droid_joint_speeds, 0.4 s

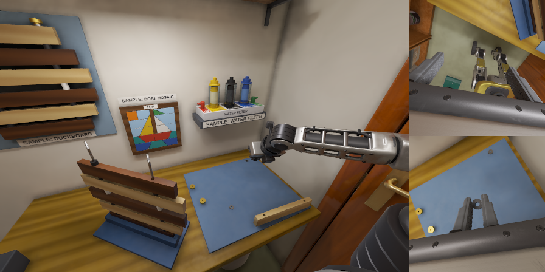R joints 86 98 -97 121 52 -60 63, 407 -485 218, 54 -29 -79, -47 -88 0, 17. L joints 127 55 -89 113 -56 110 -116, 330 220 446, 0 0 -100, 0 -100 0, 110. Torso joints 479. Base. Head -32 29. Camera 117 -48 580, 74 -47 -48, -53 -85 0

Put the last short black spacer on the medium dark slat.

[0.13, -0.35, 0.32, 0.33, 0.20, -0.58, 0.16, 1.00, 0.00, 0.00, 0.00, 0.00, 0.00, 0.00, 0.00, 0.00, 0.000, 0.000, 0.000, 0.000, 0.00, 0.00]
